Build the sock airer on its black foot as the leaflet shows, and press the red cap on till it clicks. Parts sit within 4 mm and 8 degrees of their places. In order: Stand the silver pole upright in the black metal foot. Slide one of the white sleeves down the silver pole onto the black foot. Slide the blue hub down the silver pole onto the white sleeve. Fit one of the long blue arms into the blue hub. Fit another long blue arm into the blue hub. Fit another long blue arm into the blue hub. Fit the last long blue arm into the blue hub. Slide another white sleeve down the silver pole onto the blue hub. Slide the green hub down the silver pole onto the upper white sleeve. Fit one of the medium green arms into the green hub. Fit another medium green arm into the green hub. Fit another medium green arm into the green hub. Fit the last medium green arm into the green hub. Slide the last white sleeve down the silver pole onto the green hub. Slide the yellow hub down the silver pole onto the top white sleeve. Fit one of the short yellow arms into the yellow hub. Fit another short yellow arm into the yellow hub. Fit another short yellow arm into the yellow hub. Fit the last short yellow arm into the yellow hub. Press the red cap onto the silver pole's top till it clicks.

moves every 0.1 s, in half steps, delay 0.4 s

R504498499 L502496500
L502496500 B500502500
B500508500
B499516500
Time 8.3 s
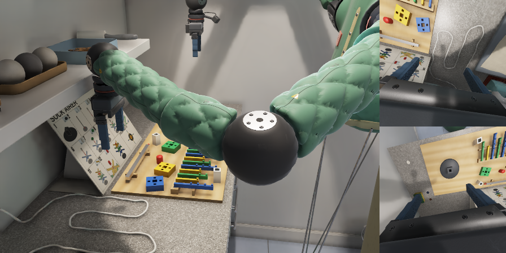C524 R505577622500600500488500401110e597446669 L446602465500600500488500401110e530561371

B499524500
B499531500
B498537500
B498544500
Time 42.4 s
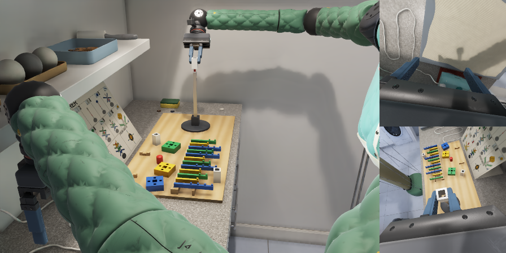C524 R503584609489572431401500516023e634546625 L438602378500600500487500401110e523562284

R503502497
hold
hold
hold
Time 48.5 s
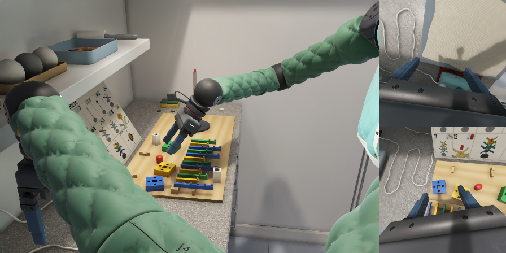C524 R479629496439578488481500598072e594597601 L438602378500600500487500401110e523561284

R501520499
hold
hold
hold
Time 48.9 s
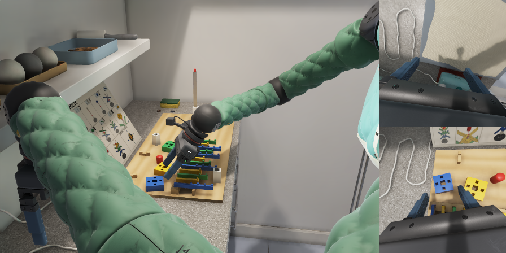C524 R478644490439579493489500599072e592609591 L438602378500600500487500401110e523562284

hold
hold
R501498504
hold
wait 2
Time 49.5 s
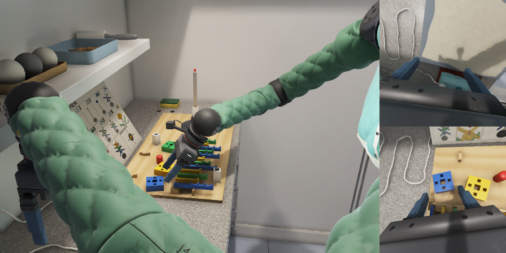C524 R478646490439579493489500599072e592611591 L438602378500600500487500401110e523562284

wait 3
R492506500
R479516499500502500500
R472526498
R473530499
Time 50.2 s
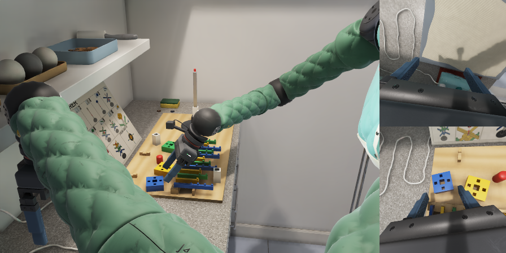C524 R478646490439579493489500599072e592611591 L438602378500600500487500401110e523562284

R482528502
R492520500500500500460
R500508500500500500460
R503500500500500500460
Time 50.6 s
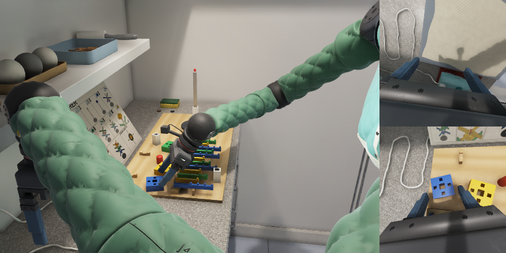C524 R473650490439579494489500599072e590612588 L439602378500600500487500401110e523562284

R503498500500500500460
R501496501500500500490
R501484501500500500490
R503470503499500501490
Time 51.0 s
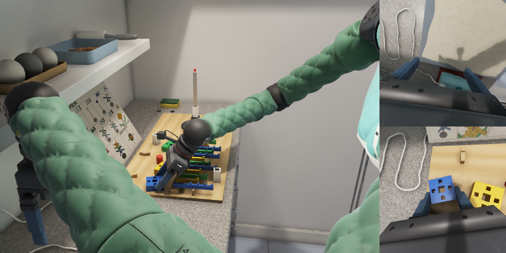C524 R470655490439579494489500599056e590614587 L438602378500600500487500401110e523562284

R509454511499502501500e490480510
R513442524
R519436538500502500500
R525436552500504500500
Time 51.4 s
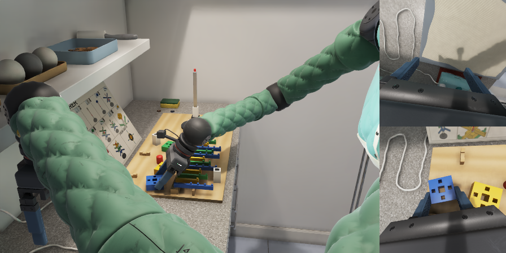C524 R470653490439579494489500599056e589614587 L438602378500600500487500401110e523562284

R532440567500504500500
R541442581500504500500
R544442593500506500500e553432560
R546442597500508500500e559424560
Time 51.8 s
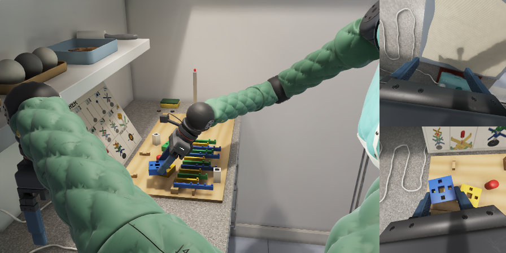C524 R473643495439579494491500600056e591608592 L438603378500600500487500401110e523562284

R547444598500506500500
R548444600500506500500
R547446595500506500500
R546442597500508500500
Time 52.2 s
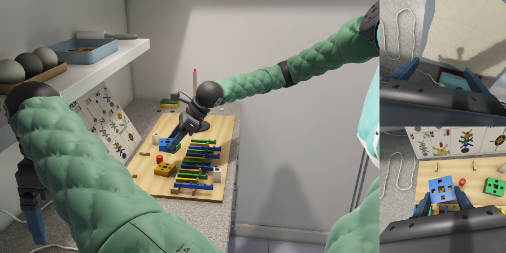C524 R481629514438579497495500600056e602595605 L439602378500600500487500401110e523562284

R547442595500508500500
R548442597501508499500
R547444595501506499500
R547442595501506501500
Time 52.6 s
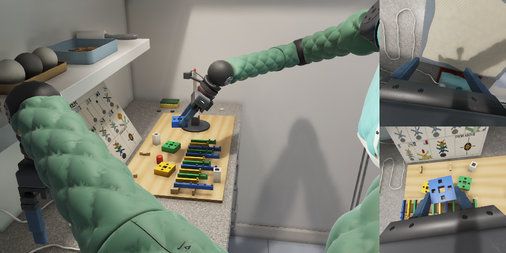C524 R491617536438579500500500600056e619575617 L439602378500600500487500401110e523561284

R548442597501506501500
R548442594500506500500
R547442595500508500500e563392489
R548442597500508500500e566402483
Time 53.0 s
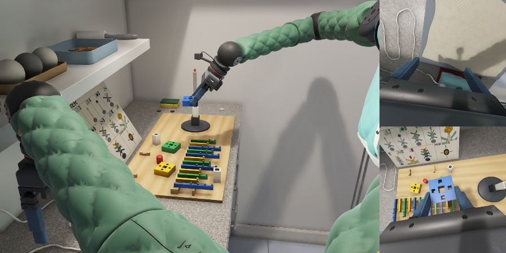C524 R501605557439579503505500600056e637550625 L439602379500600500487500401110e523561284

R545444594500506500500e562412479
R543446594500506500500
R534464580501506499500
R522478569
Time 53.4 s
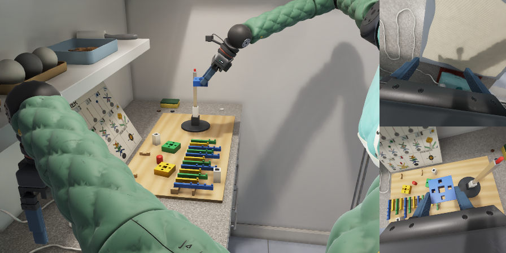C524 R511594579439579506511500599056e655519624 L439602378500600500487500401110e523562284

R514492555500504500500
R508498541
R502502521501502501500
R496502507
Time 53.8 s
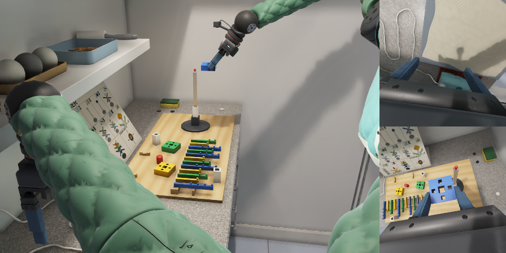C524 R518585596439579509514500599056e669499618 L439602378500600500487500401110e523562284

R496500499
hold
R503496497
hold
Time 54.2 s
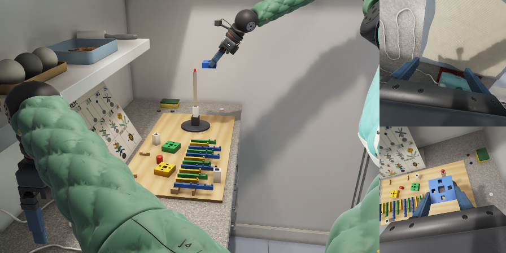C524 R520585606439579510517500599056e671496617 L438602379500600500487500401110e523562285

hold
hold
hold
R503496494
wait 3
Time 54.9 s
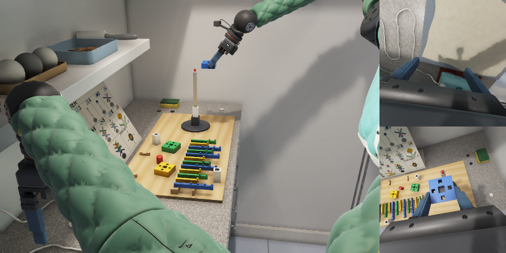C524 R519585606439579510517500599056e670497617 L439602378500600500487500401110e523562284

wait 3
R487496502
R470496508
R459498513
R451498516
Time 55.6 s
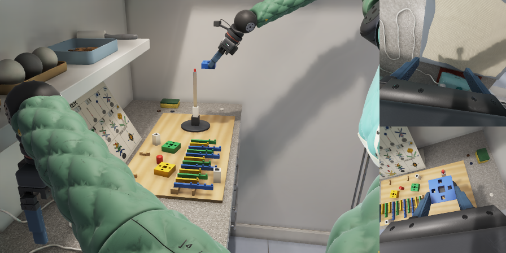C524 R519585606439579510517500599056e670497617 L439602378500600500487500401110e523562284

R452502515
R461506512
R477512506
R496516499
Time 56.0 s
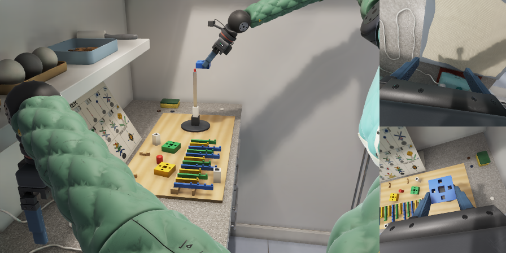C524 R512585608439579510517500599056e666502620 L439602378500600500487500401110e523562284

R504514496
R504510496
R503508497
R500508497
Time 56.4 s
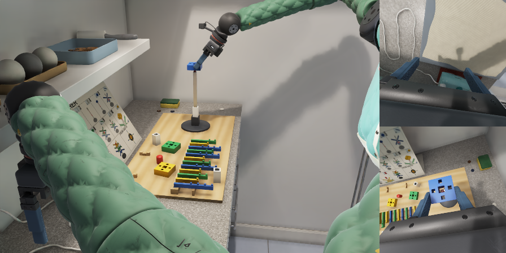C524 R504588611439579510517500599056e660512623 L438602379500600500487500401110e523562284

R501504499
hold
hold
hold
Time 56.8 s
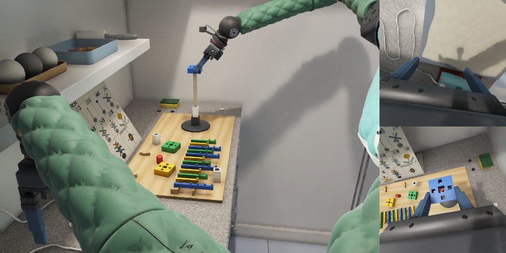C524 R504591611439579510517500599056e659513623 L439602378500600500487500401110e523562284

hold
hold
R500512497
R500532497
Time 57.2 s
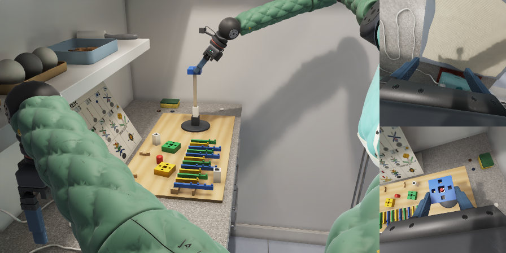C524 R504592611439579510517500599056e659513623 L438602379500600500487500401110e523562284

R503556497500500500500
R504576499
R503588497499500499500
R503588497
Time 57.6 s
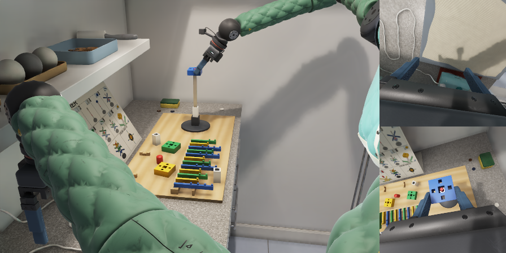C524 R504595611439579510517500599056e659514623 L439602378500600500487500401110e523562284

R503582497
R504578499
R503558497
R503540497
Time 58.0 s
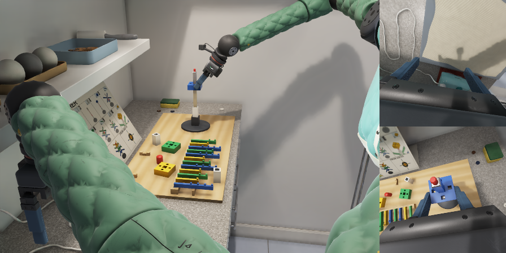C524 R504612611440579510516501599056e655520624 L439602379500600500487500401110e523562284

R503524497
R503514497
R503504497
hold
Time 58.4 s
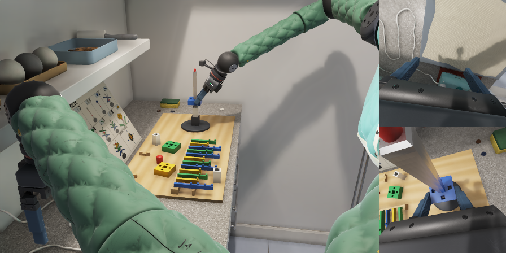C524 R504627611440579510516501599056e651529625 L439602379500600500487500401110e523562284

hold
R503500497500500497513
hold
hold
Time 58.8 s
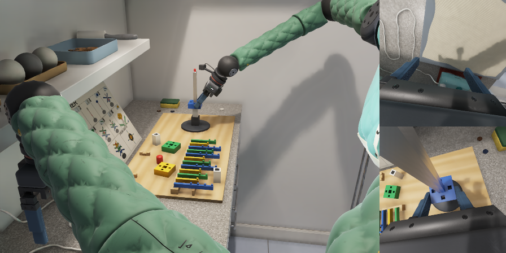C524 R504630611439579510516500599056e650531625 L439602378500600500487500401110e523562284

hold
R506490497
R508482497
R514470491
R518458481
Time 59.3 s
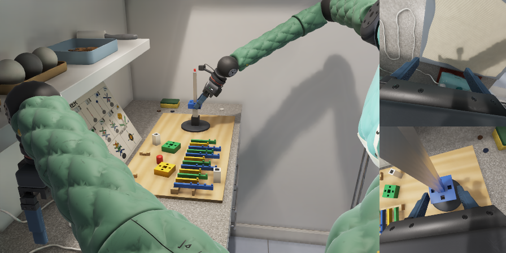C524 R504631611440580510516500599069e650532625 L438602379500600500487500401110e523562284

R518460467500500497500
R516474452499500496500
R516490432498500493460
R514502419498500490460
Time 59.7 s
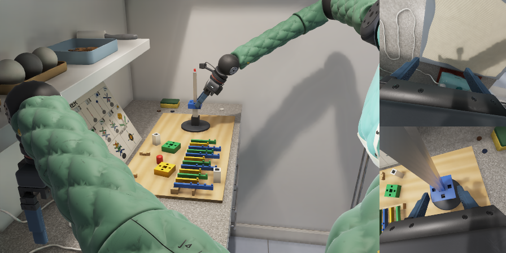C524 R505628610440580510516500599069e651529625 L439602378500600500487500401110e523562284

R510512404497498489460
R504516395497498489500
R502522388498500487500
R501524384498500487500
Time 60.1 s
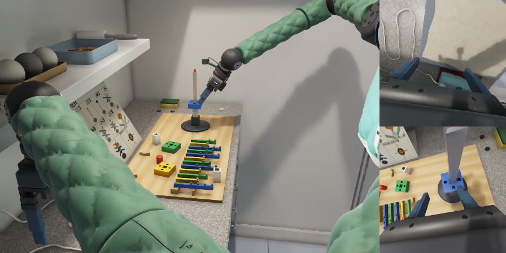C524 R508623602442581509517500599069e652526625 L439602378500600500487500401110e523562284

R501522384498500487500
R501518384498500487500
R501518381498500487500e425610480
R499516385500498489500
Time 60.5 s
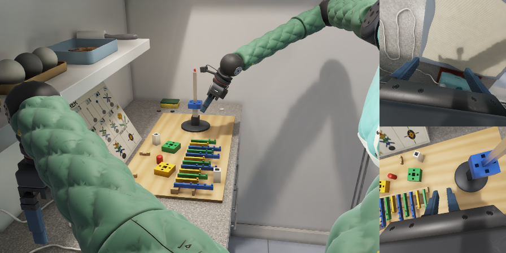C524 R510627578451587507516501599020e646539626 L438602378500600500487500401110e523562284

R500514397498500490500
R503518411498500490500
R502520432498500493500
R503524445500500494500
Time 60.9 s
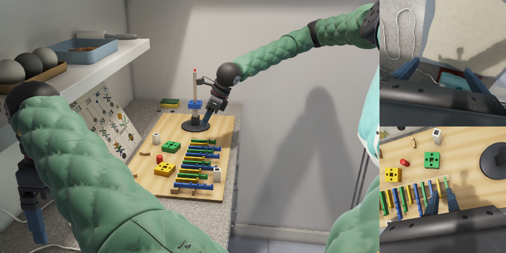C524 R510632553459591506516500599020e633560623 L439602378500600500487500401110e523562284

R504524465499500496500
R503522483
R501514496
hold
